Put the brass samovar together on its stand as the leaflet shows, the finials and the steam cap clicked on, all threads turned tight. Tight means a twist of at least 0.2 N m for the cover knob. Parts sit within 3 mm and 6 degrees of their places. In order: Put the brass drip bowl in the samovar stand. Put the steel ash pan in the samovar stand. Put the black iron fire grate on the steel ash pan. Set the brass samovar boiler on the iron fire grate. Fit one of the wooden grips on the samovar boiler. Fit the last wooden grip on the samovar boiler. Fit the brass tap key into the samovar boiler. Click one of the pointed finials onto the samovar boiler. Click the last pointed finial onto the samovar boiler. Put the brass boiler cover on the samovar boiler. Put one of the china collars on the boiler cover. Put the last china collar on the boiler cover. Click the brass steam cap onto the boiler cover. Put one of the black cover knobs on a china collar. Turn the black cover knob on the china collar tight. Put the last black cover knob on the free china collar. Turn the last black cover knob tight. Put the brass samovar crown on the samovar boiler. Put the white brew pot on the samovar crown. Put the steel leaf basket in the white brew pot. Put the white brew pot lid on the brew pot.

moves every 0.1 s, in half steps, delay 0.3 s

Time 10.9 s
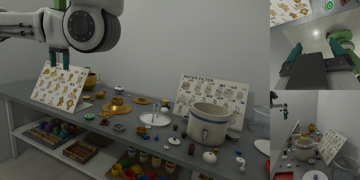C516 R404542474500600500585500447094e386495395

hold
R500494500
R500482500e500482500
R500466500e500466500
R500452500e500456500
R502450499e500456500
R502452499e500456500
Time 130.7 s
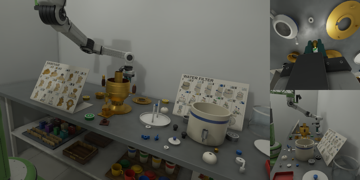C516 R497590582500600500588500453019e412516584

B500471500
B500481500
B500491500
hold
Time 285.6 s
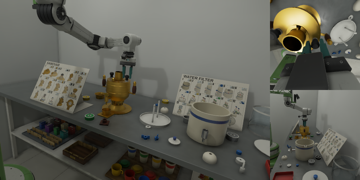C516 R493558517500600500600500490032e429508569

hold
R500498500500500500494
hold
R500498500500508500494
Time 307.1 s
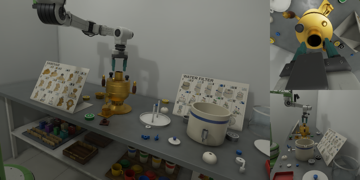C516 R478548527499600499408499462069e414482581

R467500540500462500500
R468498539500462500500
R469498540500462500500
R469500540500462500500
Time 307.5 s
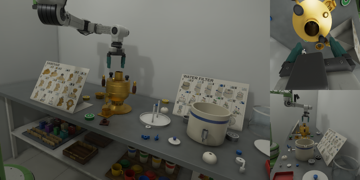C516 R472546534500600499420499440094e405482582

R467500540501462502500e446494503
R468500539501462502500
R470504538500462500500
R470512535500462500500
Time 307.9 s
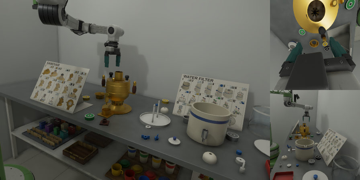C516 R465546543500600499440499420094e393483583

R472520534500462500500
R475528531500462500500
R476534529500462500500
R479534526501462502500e469516494
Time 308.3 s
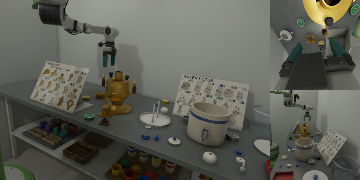C516 R459547551500600499465499406094e382484583

R481538522501462502500e474518494
R482542520500462500500e479524490
R484544519502462499500
R487544516502462499500
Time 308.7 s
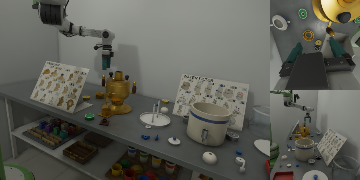C516 R453555558500600499496499400094e374489581

R487544516500462500500
R487544516500462500500
R487544516500462500500
R487546516500462500500
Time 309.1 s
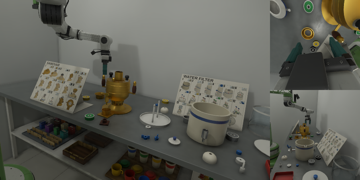C516 R450563561501600500521500402094e370494579

R487546516501462502500
R487544516501462502500e489526488
R487544516500462500500
R487546516500462500500
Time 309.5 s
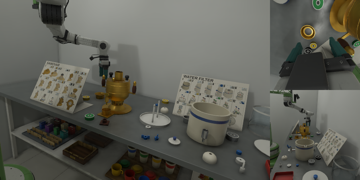C516 R448573565501600500548499412094e366502576

R487544516500462500500
R487544516500462500500
R487546513502462499500
R489546512500462500500
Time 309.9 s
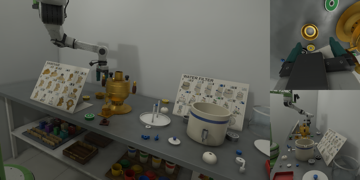C516 R445583568500600500571500429094e364508573

R491546511500462500500e496530483
R492546510500464500500
R496544505500466500500
R498538501500470500500
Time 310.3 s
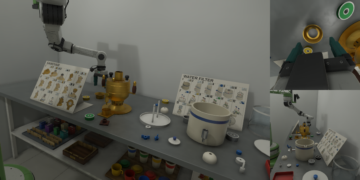C516 R442593571500600500588500452094e361516568

R500522500501482502500
hold
hold
hold
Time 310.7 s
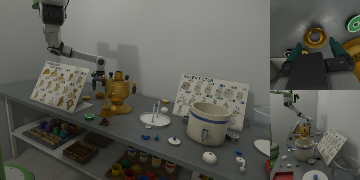C516 R441602573500600499597500475094e361523565

Re499488506
Re502472518
Re508458529
Re509458528
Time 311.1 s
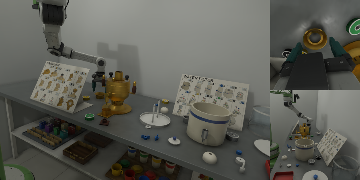C516 R441603573499600500598501478094e362523564

hold
hold
hold
R500510500
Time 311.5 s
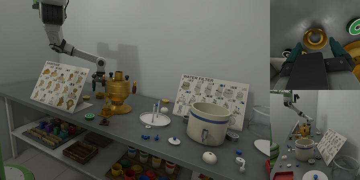C516 R441603573499600500597501478094e363517569

R499520503501500497500
R498522501
R498520501
R502518499
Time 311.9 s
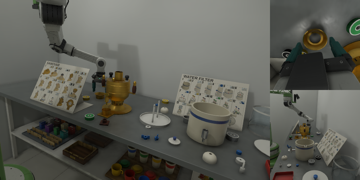C516 R441605573500600500597500478094e364517569

R502516499
hold
R500502500
hold
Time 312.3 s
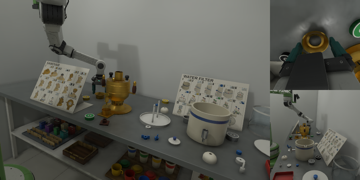C516 R441609573501600500597499478094e364520567

R500500500500500500460
R500500500500500500460
R500498500500500500460
hold
R500498500500500500460
R500500500500500500490
R500500500500500500490
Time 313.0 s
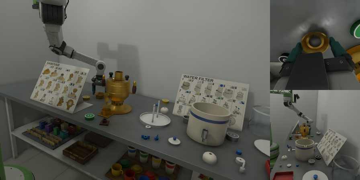C516 R441610573501600500597499478093e364520567

R500500500500500500490
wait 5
R500480500e498484508
R500458500
R504430492
R511410485
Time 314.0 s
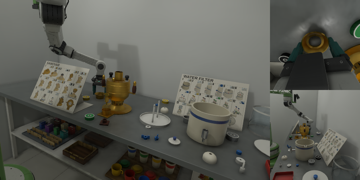C516 R441610573501600500597499478087e364520567

R517398476e504454524
R523394470e514452527
R526394468e520456525
R526396467e523458523
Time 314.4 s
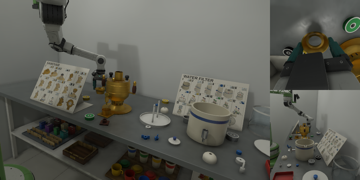C516 R442596572501600500597499478087e362514570

R525396469e527454522
R526396468e535452522
R528398466
R530400462
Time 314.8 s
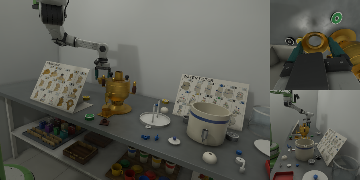C516 R447574565501600500597499478087e366504575

R537408451
R546420440e577464517
R556438430e597466514
R562454421e607476507
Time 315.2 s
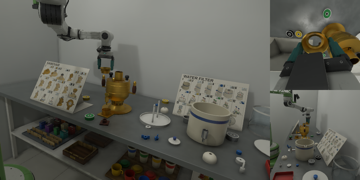C516 R453552558501600500598499478087e373495580

R566468416e614486497
R566476416e616492489
R561488422e605494484
R551498433500500500500e590500479
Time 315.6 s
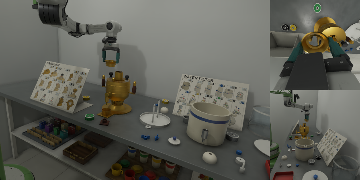C516 R466537541500600500597500478087e399487583

R534514457e556510483
R515528480e522518490
R504522495e502510499
hold
